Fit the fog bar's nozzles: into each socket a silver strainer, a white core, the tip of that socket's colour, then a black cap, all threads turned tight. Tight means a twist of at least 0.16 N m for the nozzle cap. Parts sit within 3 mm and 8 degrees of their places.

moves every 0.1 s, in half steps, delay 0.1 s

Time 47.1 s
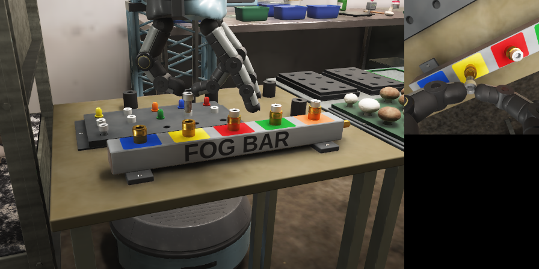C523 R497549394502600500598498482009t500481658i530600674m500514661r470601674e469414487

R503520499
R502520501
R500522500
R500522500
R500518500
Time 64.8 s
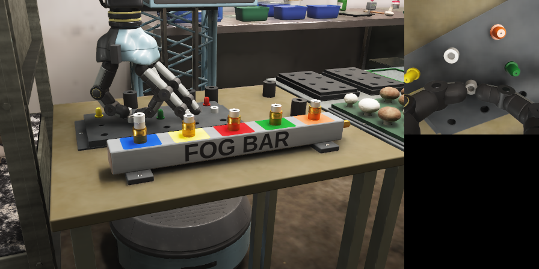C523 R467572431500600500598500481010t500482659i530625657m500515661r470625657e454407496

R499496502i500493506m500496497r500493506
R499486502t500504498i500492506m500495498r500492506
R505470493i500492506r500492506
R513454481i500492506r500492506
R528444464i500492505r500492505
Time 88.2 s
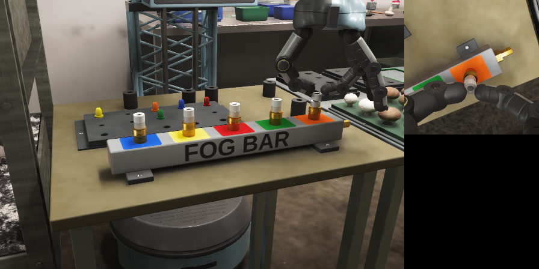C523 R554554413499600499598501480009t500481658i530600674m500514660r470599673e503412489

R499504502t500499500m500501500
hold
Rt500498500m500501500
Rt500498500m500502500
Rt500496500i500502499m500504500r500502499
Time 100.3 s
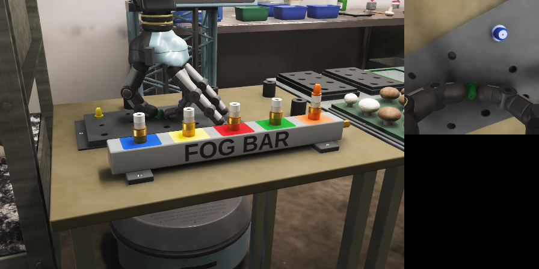C523 R481574436500600500598500481012t500481658i530625657m500516660r470625657e463405494

Rt500499499m500499499
Rt500500498i500496503m500497497r500498502
R500496500t500501498i500493506m500496497r500493506
R500488500t500503499i500493506m500495498r500491508
R503470499i500492506r500491507
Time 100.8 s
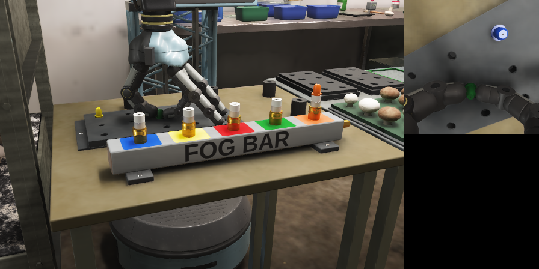C523 R481574436500600500598500481010t500481657i530621660m500514659r470623659e463405495

R510452495i500492506r500493505
R527438484i500492506r500495503
R548430473i500492505
R566432465499502502500i500492505r500503498
R576438460
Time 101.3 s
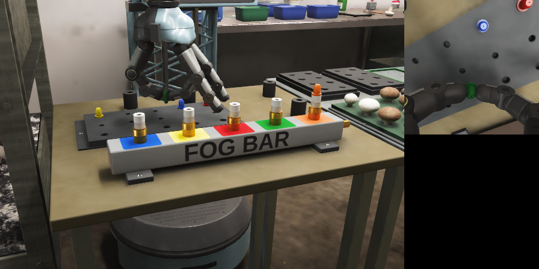C523 R486561433500600500598500481010t500482658i530610668m500514660r470607671e465399500

R582446458i500494503
R583452454e532502495
R586456453i500496502r500502499
R588462451
R590468452
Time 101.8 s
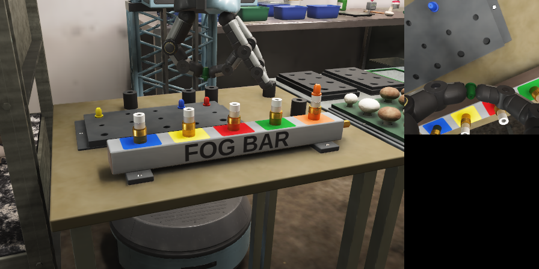C523 R506547422499600500598501480010t500482658i530601673m500514660r470610669e475397500

R593476451500502500500
R590488452
R587504453
R569518463
R540526478
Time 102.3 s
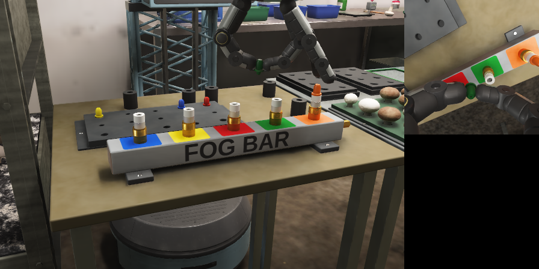C523 R529543410499600500598501479010t500482658i530601673m500514660r470611668e487404493

R514522492
R503512499
hold
R500500500
hold
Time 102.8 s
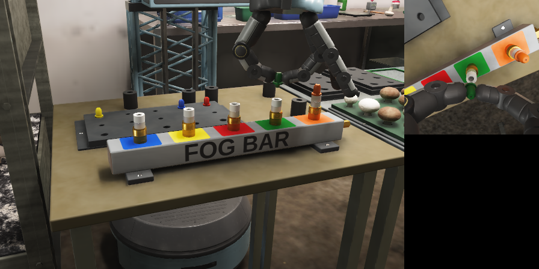C523 R535547408499600500598501479010t500482658i530601673m500514660r470611668e491408490

R498502499499500497500
R500508500
R500514500500500496500
R502520501500500496500
R500522500
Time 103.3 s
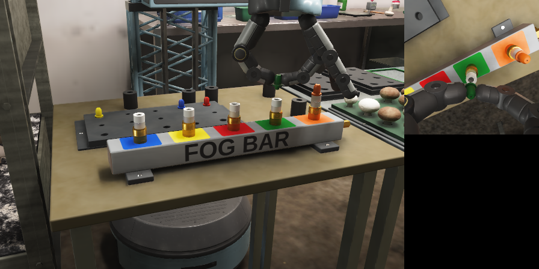C523 R535548407501600500598499479010t500482658i530601673m500514660r470611668e490409489

R499520502499500497500
R502516501
R500512500
R500508500t500502499m500496498
R500506500t500501500m500499500
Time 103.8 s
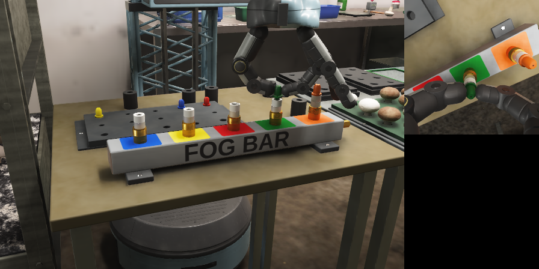C523 R535553407503600499598497479010t500482658i530601673m500514660r470611668e489411488

Rt500499500m500501500
hold
Rt500498500m500501500
Rt500498500m500501500
Rt500496500m500503500
Ri500506497m500505500r500503498
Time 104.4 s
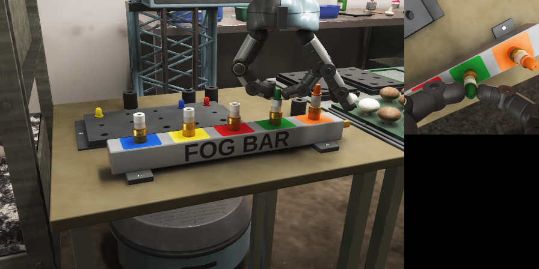C523 R535554407503600499598497479013t500480658i530601673m500516660r470611668e489412488

Ri500514491r500508494
Rt500499500i500516490r500508494
R500492500i500516489r500506495
R499478502i500512491r500506495
R490464516r500505496
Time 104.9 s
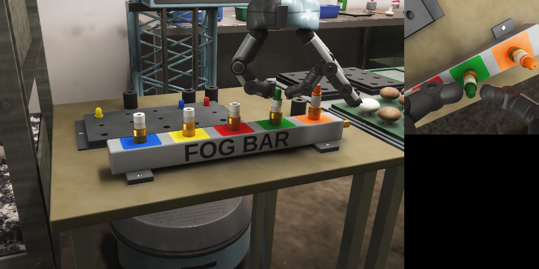C523 R535553407503600499598497479020t500477658i530619662m500520660r470618663e489411488

R477458539i500504496
R462470563499498502500r500505496
R453488583501496503500
R447506593502494501500i500501499
R444514595502494501500
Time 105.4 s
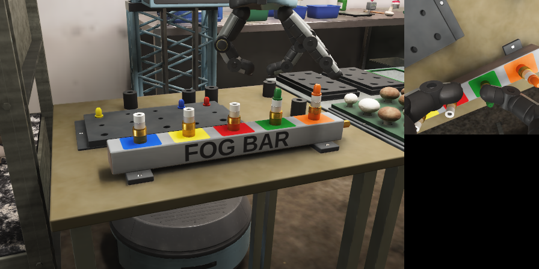C523 R527547421502600499598498481021t500477658i530624657m500521660r470624658e486400496

R445518593502494501500
R447524591501494503500
R447530591503494503500
R448536590
R451544582502496501500
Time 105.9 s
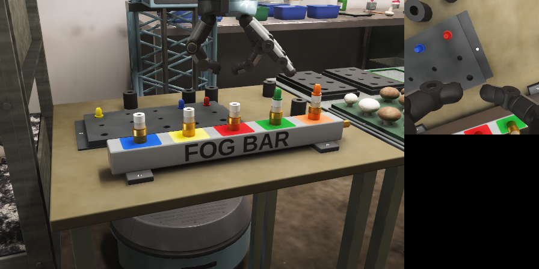C523 R513553444501600499599499486021t500477658i530624657m500521660r470625657e480391506

R458552574502496501500
R469552555502496501500
R485544531
R496528511
hold
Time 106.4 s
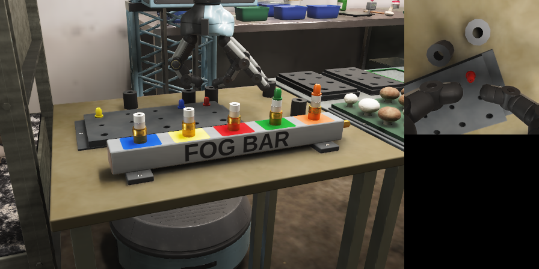C523 R505564458500600500599500488021t500477658i530624657m500521660r470625657e479391505

hold
hold
hold
R498510499
R499522497
R499532497
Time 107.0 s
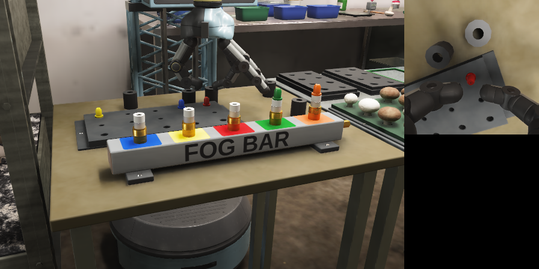C523 R505565458500600500599500488021t500477658i530624657m500521660r470625657e480392504

R501534498
R500530500
R502522501t500502500m500498500
R500512500t500505500m500495500
Rm500495500
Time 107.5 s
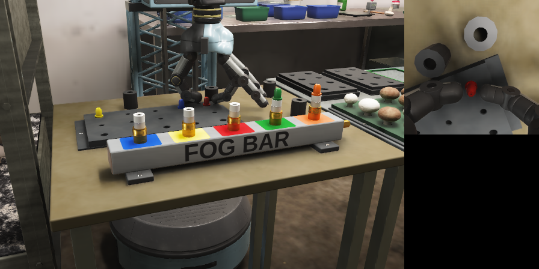C523 R505573457500600500599500488020t500477658i530624657m500520660r470625657e482398499

Rt500504500m500495500
R500500500t500504500m500495500
Rm500495500
Rt500500499m500498498r500499501
Rt500501498i500495504m500495497r500495504
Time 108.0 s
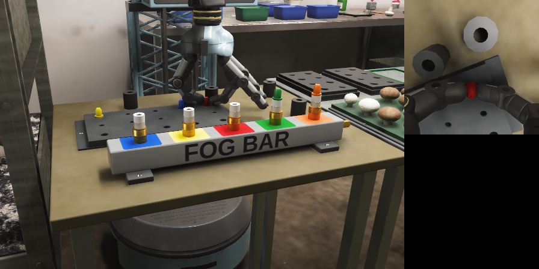C523 R505574457500600500599500488010t500482659i530624657m500515661r470625657e482398499

R500498500i500493506r500493506
R500488500t500503498i500492506m500494497r500493506
R500472494i500492506r500492506
R502456484i500492506r500492506
R507442464i500492505r500492506
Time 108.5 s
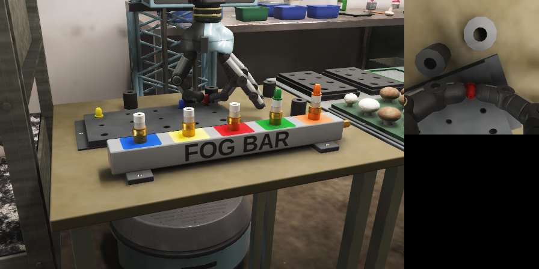C523 R505571457500600500599500488010t500481658i530616663m500514660r470617664e482396500

R510432444i500492505r500492505
R514430426i500492505
R516434416500502500500
R515440412i500494503r500496502
R516444410i500495503r500495503
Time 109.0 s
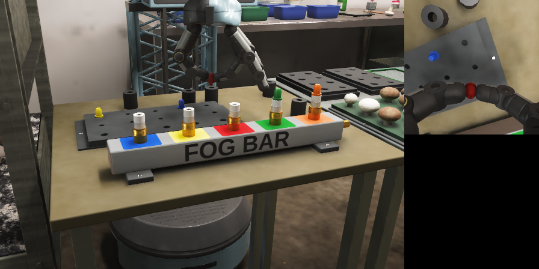C523 R508555443500600500599500488010t500481658i530605671m500514660r470606671e477392505

R517448408499502502500
R517452406
R519460402
R518470400e499540461
R517488402498502499500
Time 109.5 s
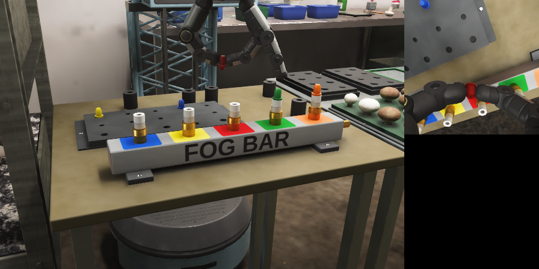C523 R513542420500600500599501487010t500481658i530600674m500514660r470601674e477397500

R515514412
R513532435
R509538465
R504528489
hold
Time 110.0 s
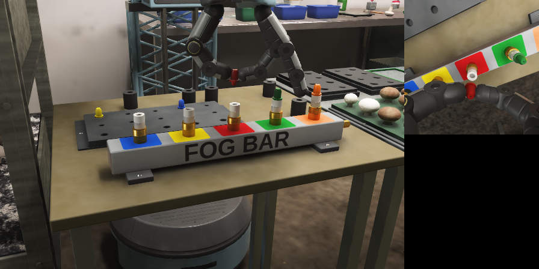C523 R516545401500600501599500486010t500481658i530600674m500514660r470601674e479410489

hold
R497500501
hold
hold
hold
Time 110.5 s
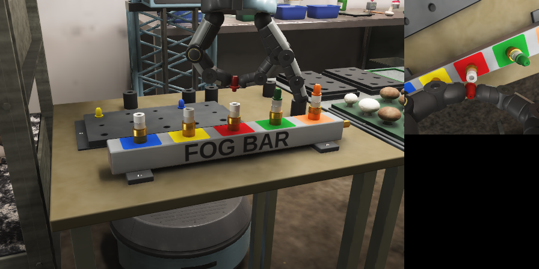C523 R516547401500600500599500486010t500481658i530600674m500514660r470601674e479410489

R502508501499500497500
R502516501500500496500
R501522503500500496500
R502522501
R502518501
R500516500
